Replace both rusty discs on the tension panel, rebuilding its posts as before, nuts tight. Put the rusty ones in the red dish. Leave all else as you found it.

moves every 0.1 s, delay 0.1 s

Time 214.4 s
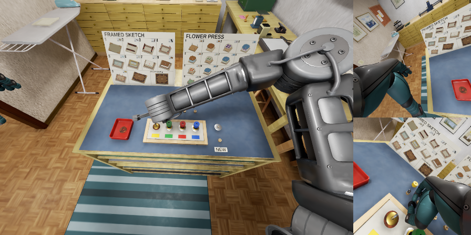C558 R485626329500600500486500599007t518531607i518561608m506544564r490542558e572542303 L401559294501600500540499409096t515512623i521394624m504394625r487393622e382561202 E476558

R518516535
R515517530
R511519522
R507521514e504518505
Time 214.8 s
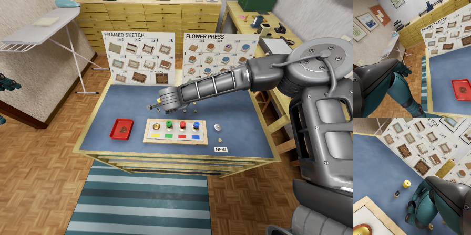C558 R493633344500600500486500599007t518531607i518561608m506544564r490542558e579548305 L401559294501600500540499409096t515512623i521394624m504394625r487393622e382561202 E476558

R504517507e504519505
R502509503
R500501501
hold
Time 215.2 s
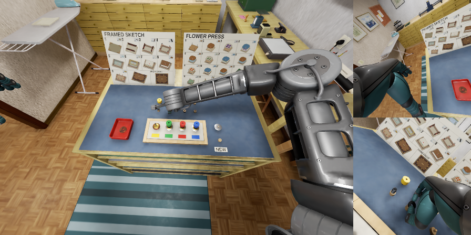C558 R494638347500600500486500599007t518531607i518561608m506544564r490542558e580553306 L401559294501600500540499409096t515512623i521394624m504394625r487393622e382561202 E476558

hold
R500501499
R500503500
R500505500
R500506500
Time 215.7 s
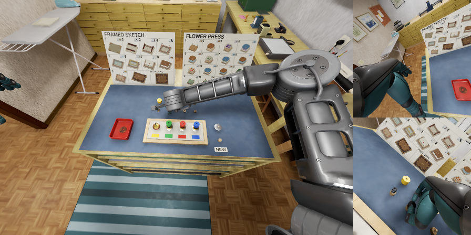C558 R494639347500600500486500599007t518531607i518561608m506544564r490542558e580553306 L401559294501600500540499409096t515512623i521394624m504394625r487393622e382561202 E476558

R500506500
R500506500
hold
hold
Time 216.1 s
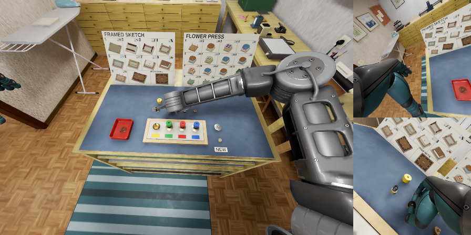C558 R494642347500600500486500599007t518531607i518561608m506544564r490542558e579555306 L401559294501600500540499409096t515512623i521394624m504394625r487393622e382561202 E476558

hold
Rt499501499i500498499
Rt500500499i500499500
R500499500t500498500i500502500
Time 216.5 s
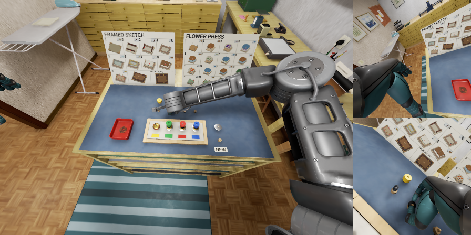C558 R494642347500600500486500599007t518531607i518561608m506544564r490542558e579555306 L401559294501600500540499409096t515512623i521394624m504394625r487393622e382561202 E476558

R500497500t500495500i500504500
R500492500t499490502i499511500m500500502r500499502
R500487499t499493501m500499506r500499505
R498483497t499496500m500499507r500499506
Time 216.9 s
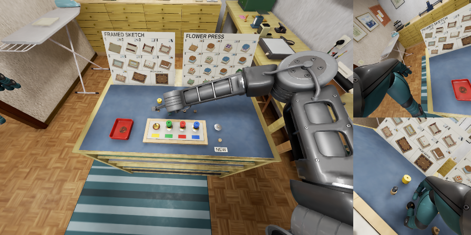C558 R494639347500600500486500599020t517522608i517570608m506544567r490541560e580553306 L401559294501600500540499409096t515512623i521394624m504394625r487393622e382561202 E476558

R496481494m500500506r500499505
R493481486t500500499i500500499m500500504r500499504
R489482478
R485485470
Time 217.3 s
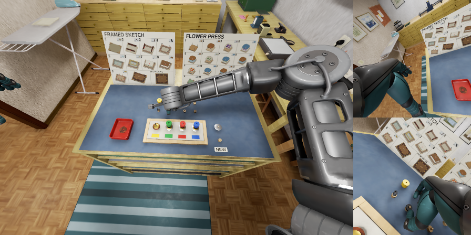C558 R491631341500600500486500599021t517522607i517572607m506543573r490540566e580549305 L401559294501600500540499409096t515512623i521394624m504394625r487393622e382561202 E476558

R482487465m500500501
R481489463
R481492463
R483495468e480491497
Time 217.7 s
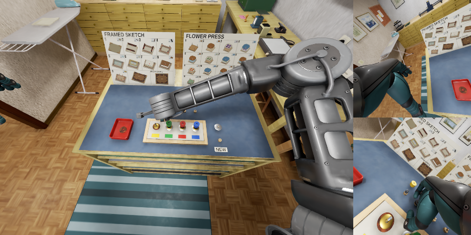C558 R484626327500600500486500599021t517522606i517572607m506543574r490540566e573546304 L401559294501600500540499409096t515512623i521394624m504394625r487393622e382561202 E476558

R486497474
R491501482
R494505489
R497511495
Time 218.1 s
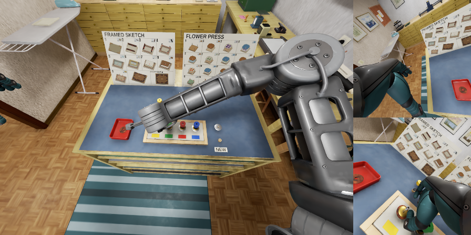C558 R480626319500600500486500599021t517522606i517572607m506543574r490540566e568544303 L401559294500600500540499409096t515512623i521394624m504394625r487393622e382561202 E476558

R499516498
R500520500
R501520501
R500516500
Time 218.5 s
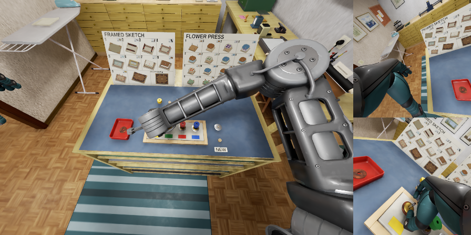C558 R479634318500600500486500599021t517522606i517572607m506543574r490540566e565548304 L401559294501600500540499409096t515512623i521394624m504394625r487393622e382561202 E476558

R500511500
R500505500
hold
R500500500
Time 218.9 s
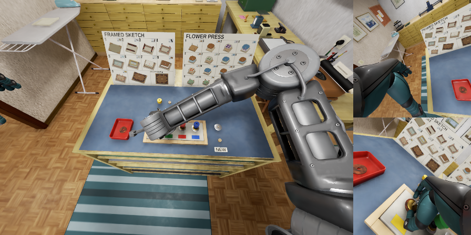C558 R479637318500600500486500599021t517522606i517572607m506543574r490540566e564550305 L401559294501600500540499409096t515512623i521394624m504394625r487393622e382561202 E476558

hold
Rt500505500i500495500
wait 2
Rt500502500i500495501
hold
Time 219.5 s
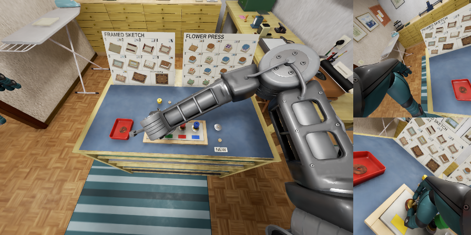C558 R479637318500600500486500599013t517527607i517566608m506543574r490540566e564550305 L401559294501600500540499409096t515512623i521394624m504394625r487393622e382561202 E476558

Rt500502500i500495500
Rt500500499i500499499
Rt500503498i500497497m500500497r500500497
hold
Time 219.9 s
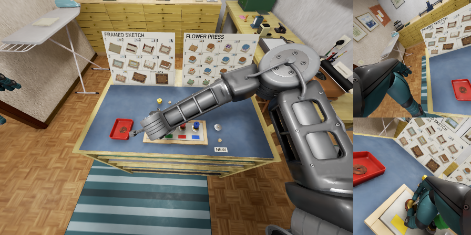C558 R479637318500600500486500599013t517526607i517565608m506543574r490540566e564550305 L401559294501600500540499409096t515512623i521394624m504394625r487393622e382561202 E476558

R500497500t501505498i501495498m500500497r500500497
R500493500t500504499m500500497r500500497
R500486500m500500497r500500497
R500480500m500500497r500500497
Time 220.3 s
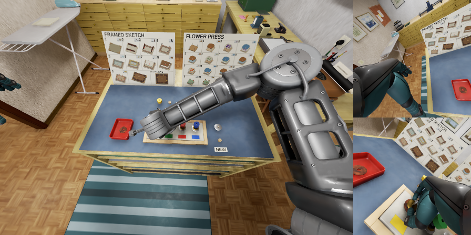C558 R479634318500600500486500599013t517527607i518565608m506543569r490540561e565548305 L401559294501600500540499409096t515512623i521394624m504394625r487393622e382561202 E476558

R499477500
R500478500m500500497r500501498
R503484502
R507491505
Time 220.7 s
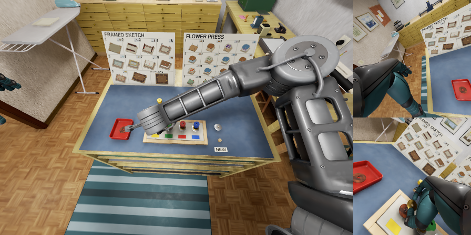C558 R479626318500600500486500599013t517527607i518565608m506544566r490541559e567545304 L401559294501600500540499409096t515512623i521394624m504394625r487393622e382561202 E476558

R515497511m500501498r500501499
R523500517
R531503523
R535505527e535502498
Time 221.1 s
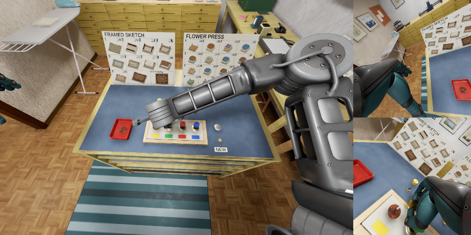C558 R488625325500600500486500599013t517527607i518565608m506544564r490542558e577545304 L401559294501600500540499409096t515512623i521394624m504394625r487393622e382561202 E476558

R537508529
R537509529
R538512528
R537514527e536516496
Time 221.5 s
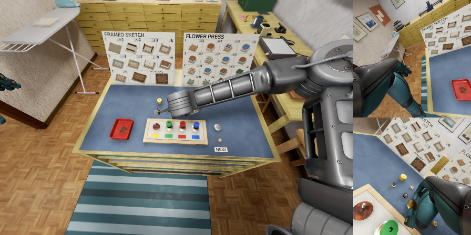C558 R504629336500600500486500599013t517527607i518565608m506544564r490542557e592548302 L401559294501600500540499409096t515512623i521394624m504394625r487393622e382561202 E476558

R533515525e531522497
R527516521
R519518514
R511518508
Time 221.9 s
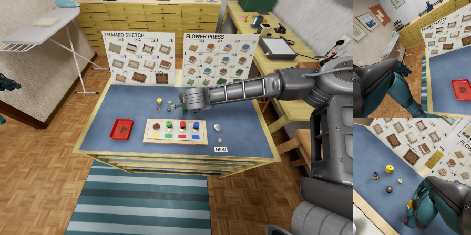C558 R515635344500600500486500599013t517527607i518565608m506545564r490542557e601554301 L401559294501600500540499409096t515512623i521394624m504394625r487393622e382561202 E476558

R504511504
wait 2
R500500500
hold
R500501499
R500503499
